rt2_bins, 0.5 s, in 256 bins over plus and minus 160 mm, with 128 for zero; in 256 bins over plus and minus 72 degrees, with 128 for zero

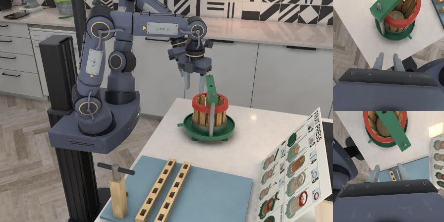R 478 -154 260, 1 0 -100, 93 -36 1, 50. L 399 112 204, 31 -25 -92, -63 -77 0, 28. Base. Camera 643 -1261 789, -21 85 -49, 97 23 -1

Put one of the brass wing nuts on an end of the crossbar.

0 100 72 113 129 128 67 138 127 98 105 128 129 151 190 128 128 128
